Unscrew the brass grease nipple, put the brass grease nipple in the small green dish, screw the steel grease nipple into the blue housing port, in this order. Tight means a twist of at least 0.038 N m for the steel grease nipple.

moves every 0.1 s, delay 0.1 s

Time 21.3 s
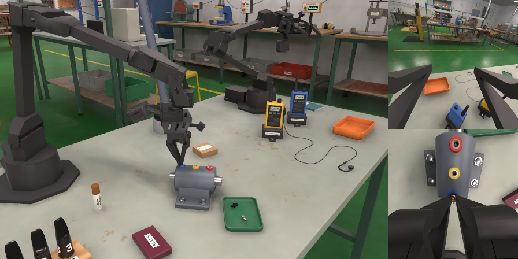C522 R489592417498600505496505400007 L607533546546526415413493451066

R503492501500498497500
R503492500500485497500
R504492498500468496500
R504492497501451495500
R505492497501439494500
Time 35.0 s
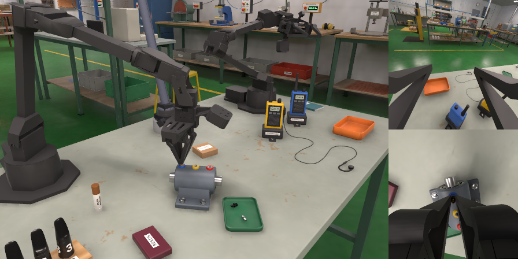C522 R491592417499600506533495594006 L607533546546526415413493451066

hold
R505493498499498497500
R505492499499487497500
R504492499499473496500
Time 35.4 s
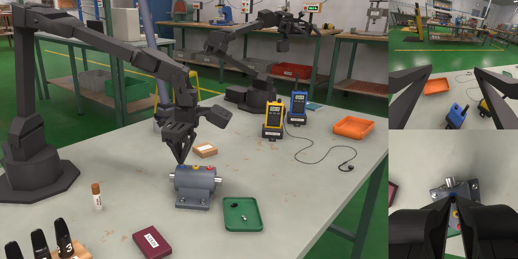C522 R491592417498600506530495595006 L607533546546526415413493451066

R504491501499456495500
R504490502499444494500
R503490502499437494500
R502490503500435494500
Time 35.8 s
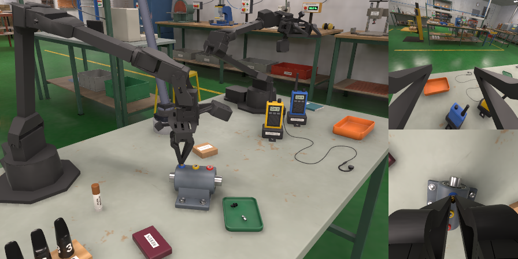C522 R491592417498600505472494596006 L607533546546526415413493451066

R501490503500435494500
R501490503500435494500
R501490502500435494500
R500490502500435493500
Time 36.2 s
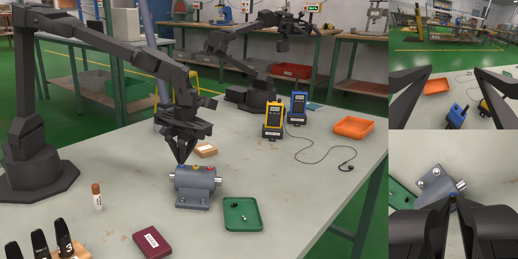C522 R491592417498600505413496550006 L607533546546526415413493451066

R500489502500435493500
R501489501500436493500
R501489500500436494500
R500489499500436494500
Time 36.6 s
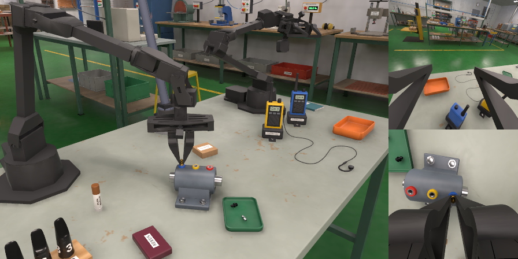C522 R491592418499600506403500476006 L607533546546526415413493451066

R500489499500436494500
R500489499500437494500
R500490499500444494500
R500489499500454495500
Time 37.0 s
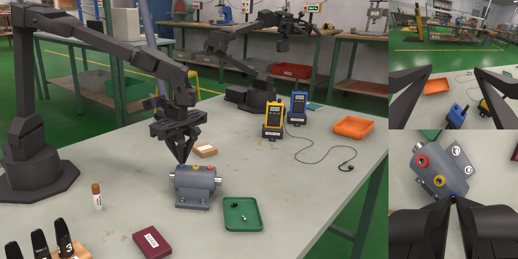C522 R490592417498600506444504417006 L607533546546526415413493451066

R502485499499471495500
R504481499499486495500
R504479499499495495500
R505479499
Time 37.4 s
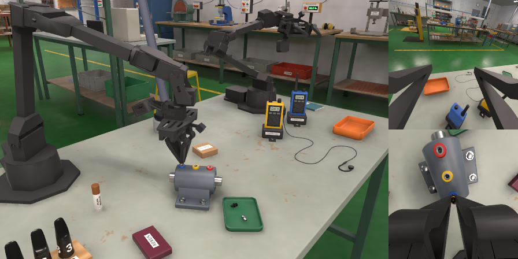C522 R490591417498600505466505406006 L607533546546526415413493451066

hold
hold
hold
hold
R510477497501505494500
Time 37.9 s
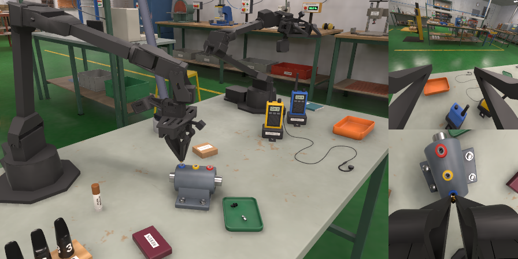C522 R490590417498600505467505406006 L607533546546526415413493451066

R515471495503512492500
R521470491506522491500
R526475486508529490500
R530482484511534490500
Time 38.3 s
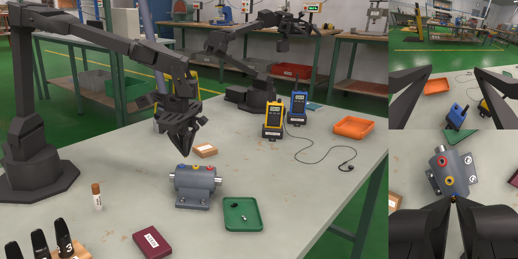C522 R494585416505599511450512414006 L607533546546526415413493451066

R533490483513536491500
R533494483515537492500
R532493483516537492500
R532492484517537493500
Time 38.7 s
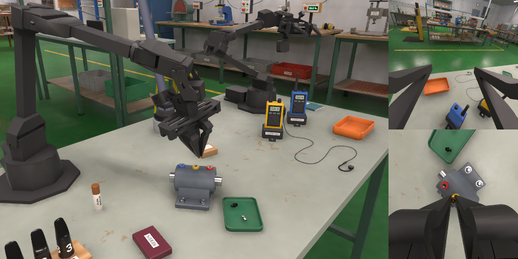C522 R503584412517596522422527444006 L607533546546526415413493451066

R532492484518536494500
R533492483519535495500
R533492482520535496500
R532492481521534497500
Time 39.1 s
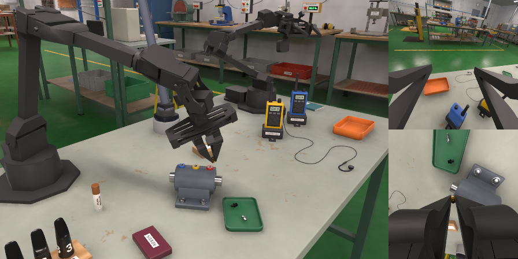C522 R512585408530590532408535485006 L607533546546526415413493451066

R531492481522533497500
R531493482523533498500
R531494482525532499500
R531496482526531500500
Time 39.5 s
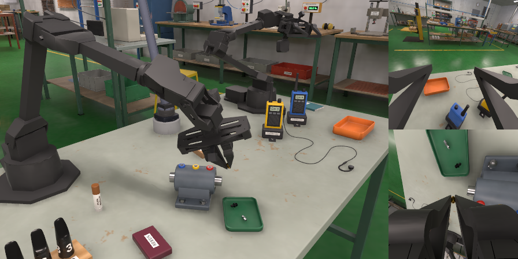C522 R521586404541581541410531529006 L607533546546526415413493451066

R530498482526530501500
R527503482525528501500
R524507484524525501500
R519513487521520501500
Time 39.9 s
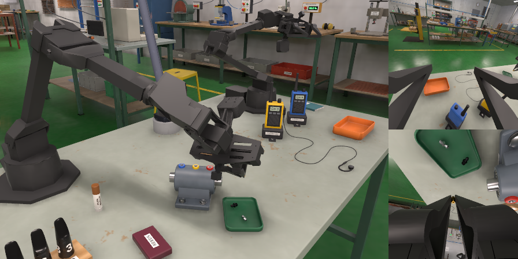C522 R529590400551571548423513562006 L607533546546526415413493451066

R514516490517516502500
R509515493513512501500
R506511495509509501500
R503505496
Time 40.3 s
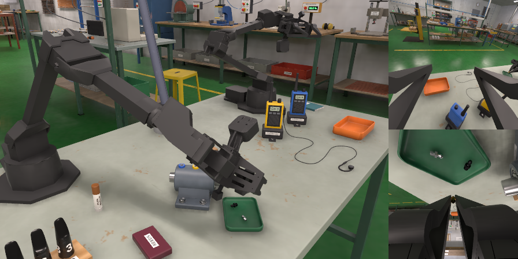C522 R532597399555565552432499573006 L607533546546526415413493451066

hold
hold
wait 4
R501497496500501498500
R501502496500501497500
